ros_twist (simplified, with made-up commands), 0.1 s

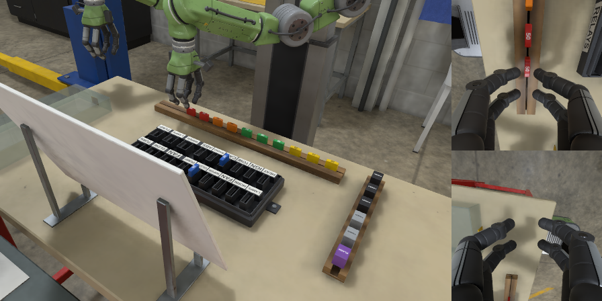R 414 -451 117, 0 0 -100, -99 -17 0, 32, tips 18 -24 146, 18 24 146, -18 24 146, -18 -24 146. L 433 -98 63, 0 0 -100, 100 -1 0, 18, tips 18 17 146, 18 -17 146, -18 -17 146, -18 17 147. Base. Camera 1112 459 530, -69 -42 -59, -54 84 4

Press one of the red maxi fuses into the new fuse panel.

right_twist: {linear: {x: 0.000, y: 0.000, z: 0.000}, angular: {x: 0.00, y: 0.00, z: 0.00}}
right_gripper: {position: 0.033}
right_thumb: {thumb_x: 0.000, thumb_y: 0.000, thumb_z: 0.000}
right_index: {index_x: 0.000, index_y: 0.000, index_z: 0.000}
right_middle: {middle_x: 0.000, middle_y: 0.000, middle_z: 0.000}
right_ring: {ring_x: 0.000, ring_y: 0.000, ring_z: 0.000}
left_twist: {linear: {x: 0.000, y: -0.001, z: -0.011}, angular: {x: 0.00, y: 0.00, z: 0.00}}
left_gripper: {position: 0.017}
left_thumb: {thumb_x: 0.000, thumb_y: 0.000, thumb_z: 0.000}
left_index: {index_x: 0.000, index_y: 0.000, index_z: 0.000}
left_middle: {middle_x: 0.000, middle_y: 0.000, middle_z: 0.000}
left_ring: {ring_x: 0.000, ring_y: 0.000, ring_z: 0.000}
cmd_vel: {linear: {x: 0.000, y: 0.000}, angular: {z: 0.00}}
